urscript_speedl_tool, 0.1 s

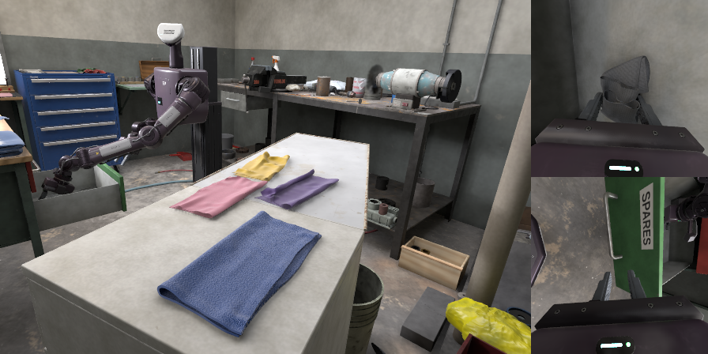R -741 545 1651, -38 76 -54, -57 -64 -51, 29. L -914 648 1297, -38 85 -35, 63 52 57, 60. Base. Camera 1160, 1 34 94, 100 -4 0

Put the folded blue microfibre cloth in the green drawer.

speedl(in_tool([0.000, 0.000, 0.000, 0.00, 0.00, 0.00]), a=5) # right
rq_move(188) # right
speedl(in_tool([0.000, 0.000, 0.000, 0.00, 0.00, 0.00]), a=5) # left
rq_move(115) # left
set_base([0.000, 0.000, 0.00])
